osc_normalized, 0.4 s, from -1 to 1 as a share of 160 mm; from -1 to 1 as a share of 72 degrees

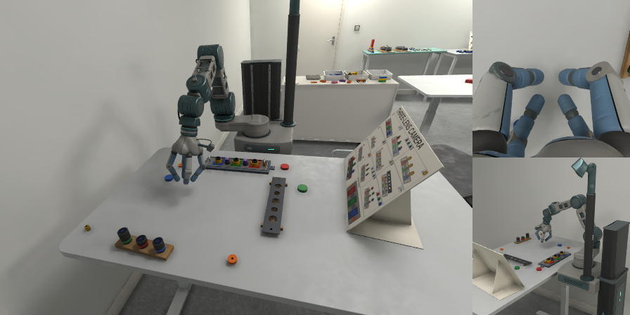R 554 -186 84, 33 -12 -94, 47 -84 27, 36, tips 0 -27 157, 27 0 157, 0 28 157, -28 0 157. Base. Camera 1165 189 568, -82 -23 -52, -23 97 -7

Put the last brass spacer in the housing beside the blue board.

[0.337, -0.396, 0.001, 0.078, -0.108, -0.319, 0.55, 0.000, 0.000, 0.000, 0.000, 0.000, 0.000, 0.000, 0.000, 0.000, 0.000, 0.000, 0.000, 0.000, 0.000, 0.000]
